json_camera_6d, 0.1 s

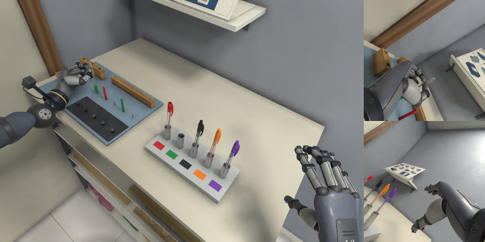R 227 112 432, -10 -37 92, 4 -93 -37, 96, tips 15 -12 123, 21 106 124, 4 106 125, -13 107 122, -28 104 102. L -304 -179 734, 83 -46 32, 55 64 -53, 0, tips 18 -35 107, 19 -54 108, 6 -44 65, -10 -43 57, -22 -41 52. Base. Camera 553, 8 -68 -72
{"right": {"position": [0.227, 0.112, 0.432], "rotation": [-0.994, -0.002, -0.107, 0.041, -0.929, -0.369], "gripper": 0.096, "thumb": [0.015, -0.012, 0.123], "index": [0.021, 0.106, 0.124], "middle": [0.004, 0.106, 0.125], "ring": [-0.013, 0.107, 0.122], "little": [-0.028, 0.104, 0.102]}, "left": {"position": [-0.304, -0.179, 0.734], "rotation": [-0.043, -0.620, -0.784, 0.555, 0.638, -0.535], "gripper": 0.000, "thumb": [0.018, -0.035, 0.107], "index": [0.019, -0.054, 0.108], "middle": [0.006, -0.044, 0.065], "ring": [-0.010, -0.043, 0.057], "little": [-0.022, -0.041, 0.052]}, "base": [0.000, 0.000, 0.000]}

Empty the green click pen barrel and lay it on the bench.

{"right": {"position": [0.227, 0.112, 0.432], "rotation": [-0.994, -0.002, -0.107, 0.042, -0.929, -0.369], "gripper": 0.096, "thumb": [0.015, -0.012, 0.123], "index": [0.021, 0.106, 0.124], "middle": [0.004, 0.106, 0.125], "ring": [-0.013, 0.107, 0.122], "little": [-0.028, 0.104, 0.102]}, "left": {"position": [-0.304, -0.179, 0.735], "rotation": [-0.042, -0.621, -0.783, 0.555, 0.637, -0.535], "gripper": 0.000, "thumb": [0.018, -0.040, 0.105], "index": [0.019, -0.049, 0.105], "middle": [0.006, -0.045, 0.065], "ring": [-0.011, -0.042, 0.058], "little": [-0.021, -0.040, 0.053]}, "base": [0.000, 0.000, 0.000]}
